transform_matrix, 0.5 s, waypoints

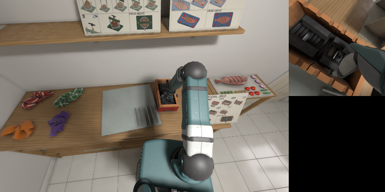R 598 67 108, 8 61 -79, 11 -79 -60, 25, tips 15 19 125, 16 73 125, 7 45 62. Base. Head 7 55. Camera 11 182 953, 57 7 -82, 12 -99 0
matrix: 0.991 0.106 0.084 0.598 0.034 -0.793 0.608 0.067 0.131 -0.599 -0.790 0.108; gripper: 0.025; thumb: 0.015 0.019 0.125; index: 0.016 0.073 0.125; middle: 0.007 0.045 0.062
base: 0.000 0.000 0.000
head: 0.120 0.961

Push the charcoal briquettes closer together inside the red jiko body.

matrix: 0.991 0.106 0.083 0.597 0.034 -0.795 0.606 0.067 0.130 -0.598 -0.791 0.158; gripper: 0.026; middle: 0.007 0.044 0.068
